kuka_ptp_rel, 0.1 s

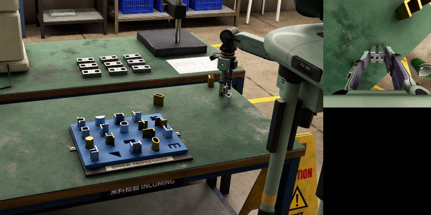R joints 45 94 -83 81 -87 97 1, 811 -45 38, 0 0 -100, 58 -82 0, 40. Torso joints 621. Base. Camera -870 901 851, 84 -32 -44, -34 -94 4

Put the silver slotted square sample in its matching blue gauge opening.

PTP_REL {A1 0.00, A2 -0.08, A3 -0.08, A4 0.01, A5 -0.07, A6 -0.09, A7 -0.01}
GRIP(36.1)
